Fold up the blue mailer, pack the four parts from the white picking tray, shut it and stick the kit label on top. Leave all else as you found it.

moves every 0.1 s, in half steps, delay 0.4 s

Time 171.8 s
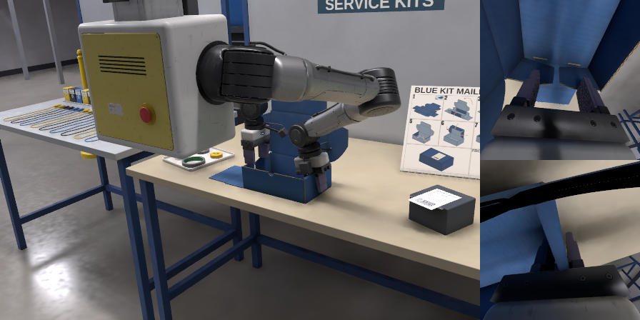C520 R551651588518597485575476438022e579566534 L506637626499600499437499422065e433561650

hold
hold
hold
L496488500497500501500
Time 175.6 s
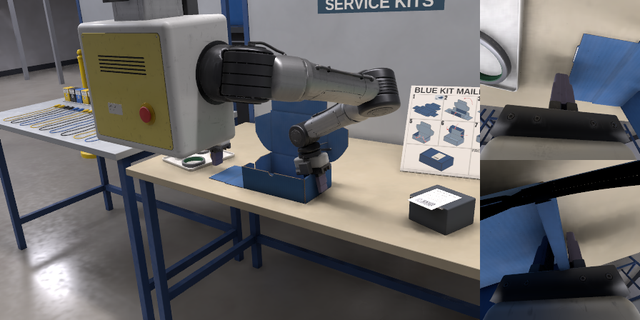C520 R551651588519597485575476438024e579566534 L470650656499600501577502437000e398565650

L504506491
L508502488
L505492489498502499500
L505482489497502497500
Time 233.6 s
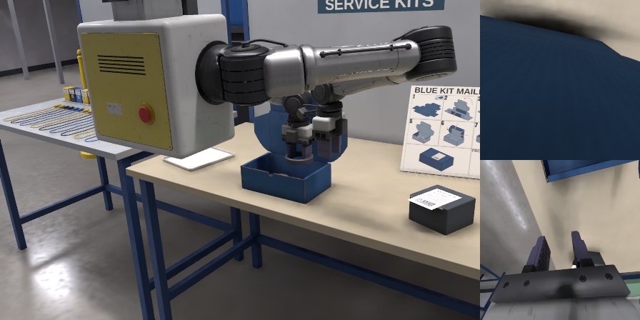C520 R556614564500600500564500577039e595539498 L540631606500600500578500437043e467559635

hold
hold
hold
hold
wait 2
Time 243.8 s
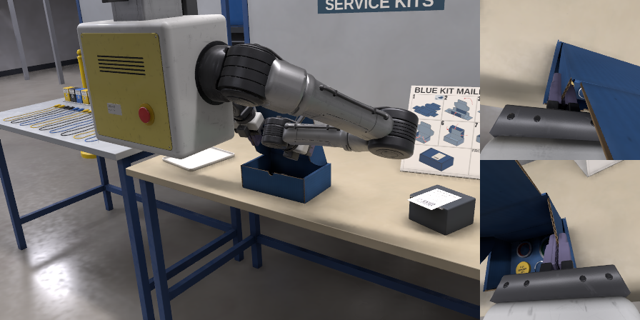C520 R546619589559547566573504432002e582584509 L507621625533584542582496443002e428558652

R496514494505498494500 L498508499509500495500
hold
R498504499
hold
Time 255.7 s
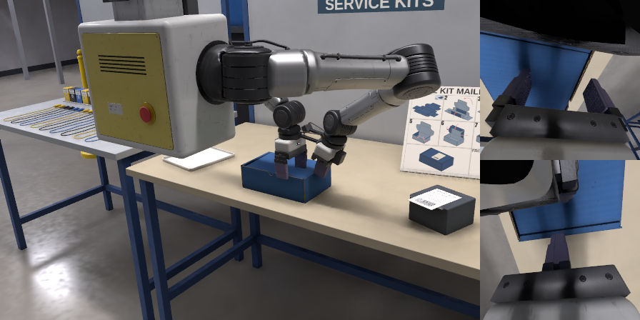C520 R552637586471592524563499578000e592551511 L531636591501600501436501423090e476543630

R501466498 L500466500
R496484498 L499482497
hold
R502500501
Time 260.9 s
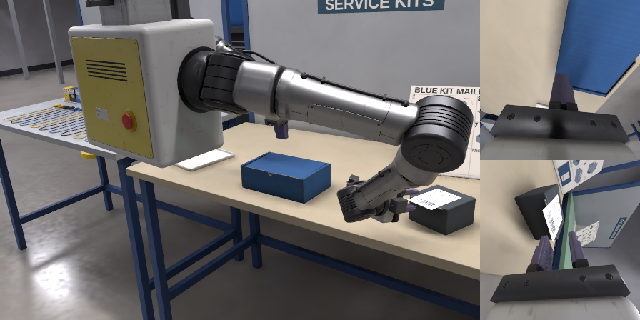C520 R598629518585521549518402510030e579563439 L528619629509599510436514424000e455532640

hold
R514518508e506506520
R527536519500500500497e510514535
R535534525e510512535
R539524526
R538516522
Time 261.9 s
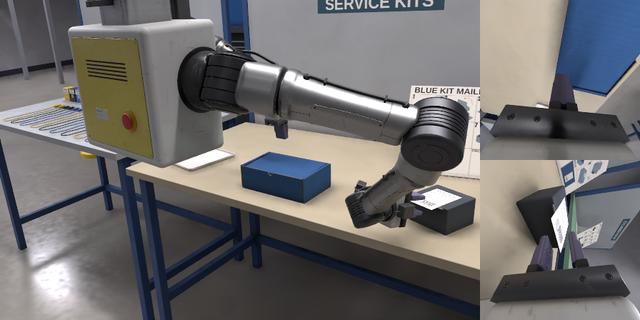C520 R605635523585520549518402510029e581566447 L528619629509599510436514424000e455532640

R500500500500500500474
hold
hold
hold
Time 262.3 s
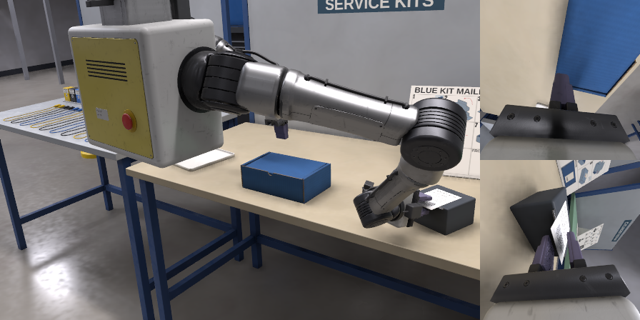C520 R609637526585520549518402510026e581567449 L528619629509599510436514424000e455532640

hold
hold
hold
R499500497
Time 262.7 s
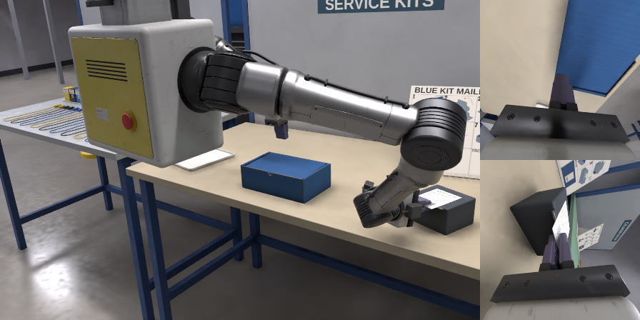C520 R609637526585520549517402510003e581567449 L528619629509599510436514424000e455532640

R499488497
R499468497
R498454499499500502500
R493442506
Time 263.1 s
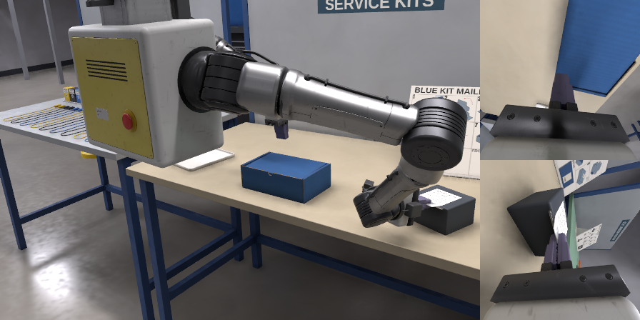C520 R609636526585519549516402509000e581567449 L528619629509599510436514424000e455532640

R484436517500498500500e500472485
R461454537500494500500e507486514
R439476558500492500500e512508543
R424492571500492500500e514522561
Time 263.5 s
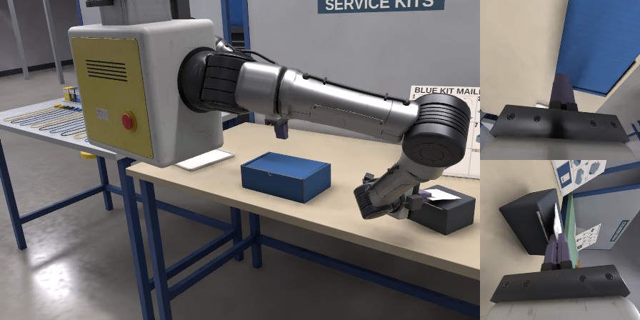C520 R609630525585521549518402510000e581563445 L528619629509599510436514424000e455532640

R419498573501490498500e512528571
R420500571501490498500e509530577
R422500570503492499500e505532581
R421502572503490499500e500534583
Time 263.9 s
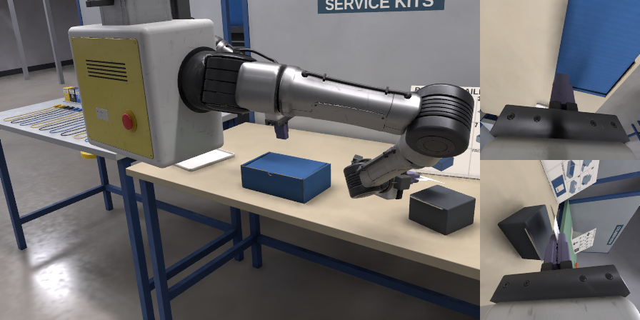C520 R601620533583521552518402511000e582560447 L528619629509599510436514424000e455532640

R421502572500490500500e495532583
R421500572500490500500e492530586
R421500572501490498500e487532588
R422500570501490498500e480530588
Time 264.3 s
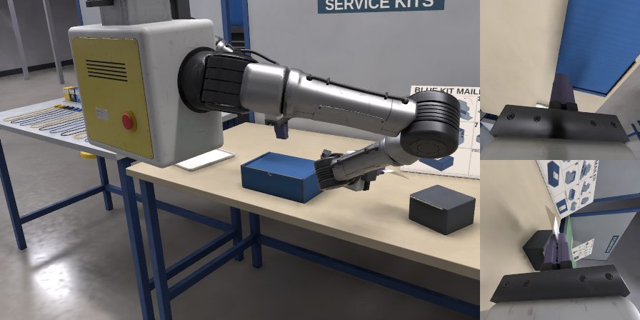C520 R584619549579520558516402511000e584567464 L528619629509599510436514424000e455532640

R422500570500490500500e475530585
R421500572500490500500e470528585
R421502572502490501500e464528585
R420500569503490499500e460524583
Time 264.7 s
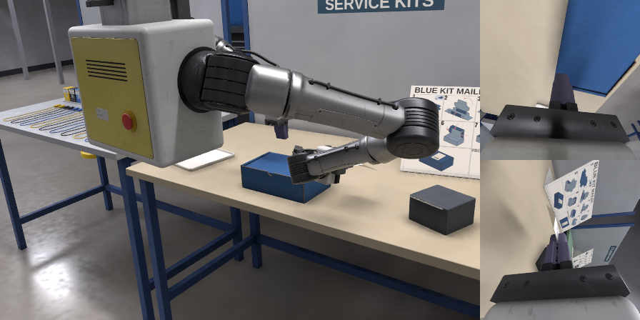C520 R567620565575519564514402512000e583574483 L528619629509599510436514424000e455532640

R420500569501490498500e456522579
R422500570500490500500e453520575
R427502566500492500500e453518571
R441502552500492500500e460514554
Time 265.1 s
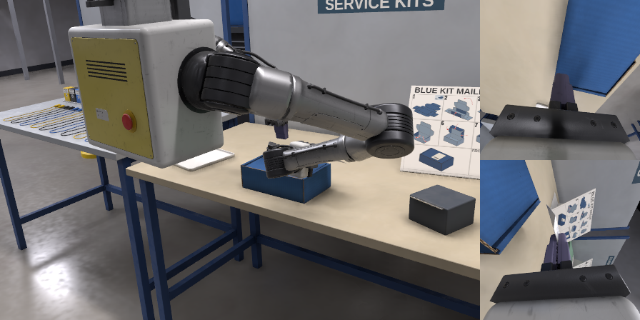C520 R549620581570518569513402513000e576580502 L528619629509599510436514424000e455532640

R459500537500494500500e473506536
R482498516
R494500504
R500500500
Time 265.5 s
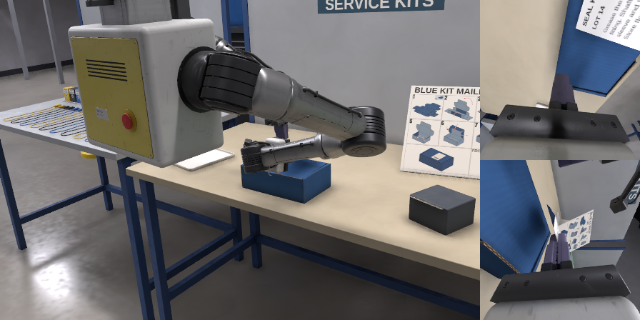C520 R532620596565517574512402513000e566585519 L528619629509599510436514424000e455532640

hold
R500502500 L503502497
R500518500 L519508482
R499534497 L538518464e544510476
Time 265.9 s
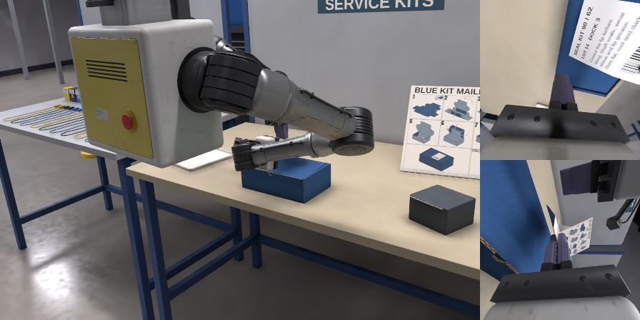C520 R527620601564517575511402513000e562586523 L528619629509599510436514424000e455532640

R498538495 L556532449
R496532494 L561542442
R496528494 L540548461
R495522496 L515548487
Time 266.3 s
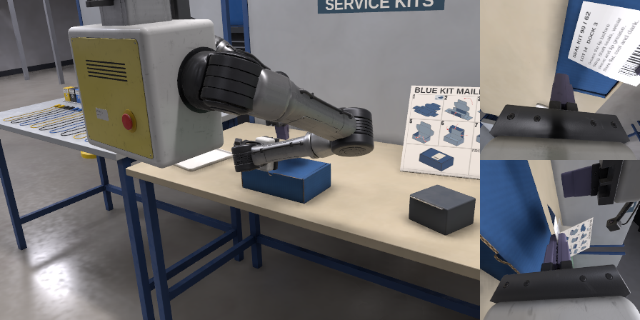C520 R527621601563517575511402513000e562587523 L530620628509599510436514424000e457533639

R496514498 L502536501
L499524502
L500516500
R500498500500500500512 L500516500
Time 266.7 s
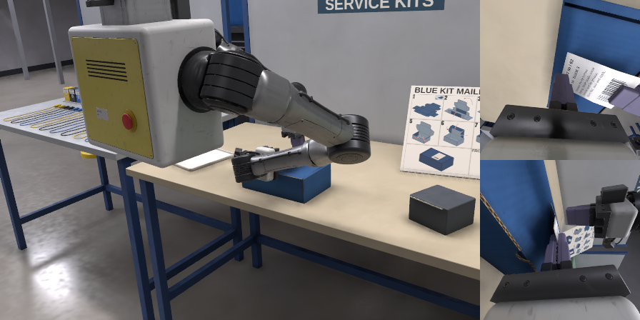C520 R526629599564517575511402513000e560591522 L541628617509599510436513424000e469540632

hold
hold
hold
R499500497
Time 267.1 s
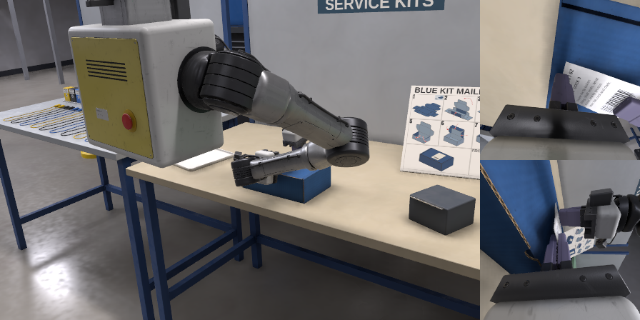C520 R526630599563517575511402513000e559592522 L541635617509599510436513424000e470545631

R491500487
R480500476
R474502471e494508499
R474504466e494508499
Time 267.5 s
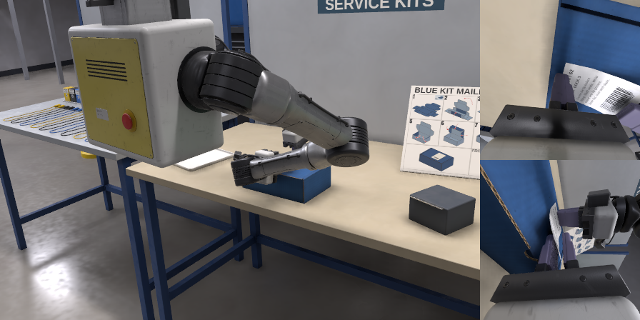C520 R526630599563517575511402513012e559592522 L541635617509599510436513424000e470545631

R474516464497500503500
R480534462490500508500
R494554469483502512500
R507562479482500516500
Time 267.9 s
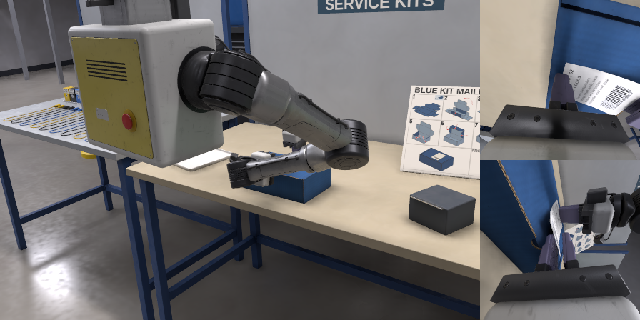C520 R522630595563518575512402513012e558593521 L541635617509599510436513424000e470545631

R514544498486500511500e506502487
R517520510493500506500e506492501
R510504511
hold
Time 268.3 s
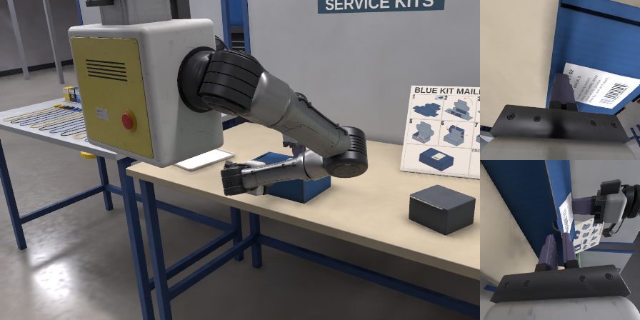C520 R518637587563526574517403520012e557597518 L541635617509599510436513424000e470545631

hold
hold
L491508491
L482508481
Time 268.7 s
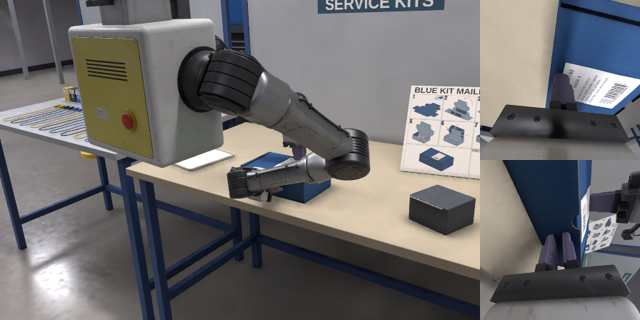C520 R521644588561534572522406526012e558597516 L541635617509599510436514424000e470545630

L476510471e487510509
L471510467
L470510465499500502500
L468510464
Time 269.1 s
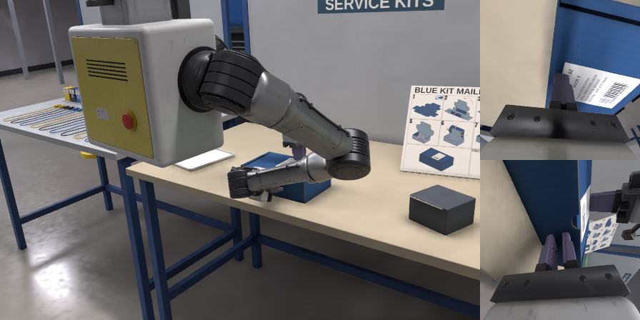C520 R521644588561534572522406526012e558597516 L541635617509599511436514424000e470545631

L468510464
L468510464
L468510464
L468510464
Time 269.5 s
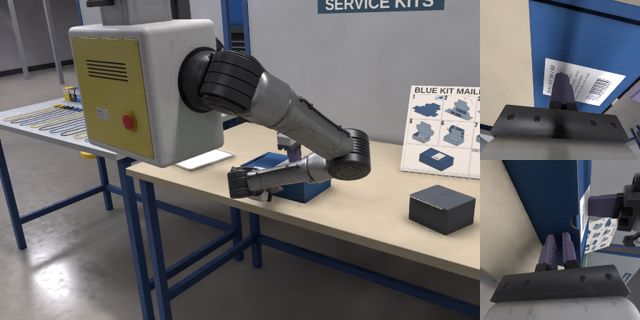C520 R521643588561534572522406526012e558598516 L536635611510599511436515424000e468545632

L470510465
L470510465
L470510465e500498500
L473510468e506498496
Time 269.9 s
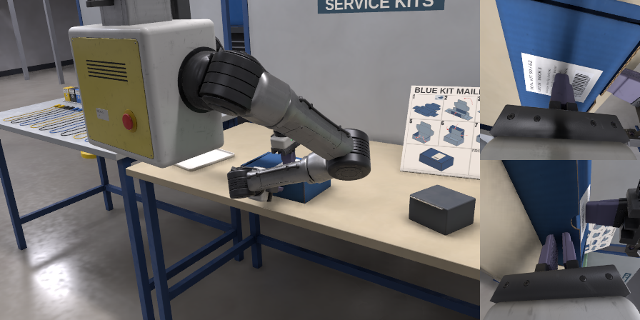C520 R521643588561534572522406526012e558598516 L530635605510599511436515424000e467544633

L481510478
hold
hold
hold
